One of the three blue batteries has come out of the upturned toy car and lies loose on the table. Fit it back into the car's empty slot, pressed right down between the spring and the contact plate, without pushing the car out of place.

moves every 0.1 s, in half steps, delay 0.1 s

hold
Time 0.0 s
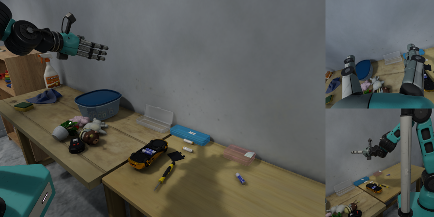C524 R441534459558523578571533438106t500436622i519562623m500562623r481562623

Ri500502499r500502499
Ri500509496r500509496
Ri500512494r500512494
Ri500520488r500520488
hold
Ri500512491r500512491
hold
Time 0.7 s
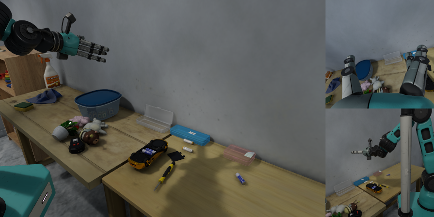C524 R441534459558523578571533438106t500436622i519581613m500562623r481581613

hold
R503502498499500498500
R518514494487498489500t500504500m500496500
R537528488473494478500t500507500m500493500
R557542478463490468500t500510500m500490500
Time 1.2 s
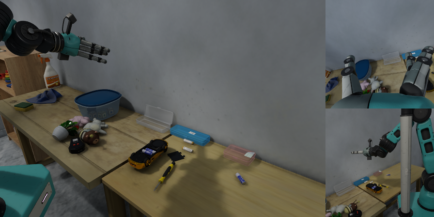C524 R443535458558524578572528437106t500437622i519586609m500562623r481586609

R570554473452488458500t500511500m500490500
R580564470443484455500t500510499m500489499
R587568467439480452500t500508499m500489499
R591568465438476453500t500506500m500489500
R589570466438472453500t500506500m500490500
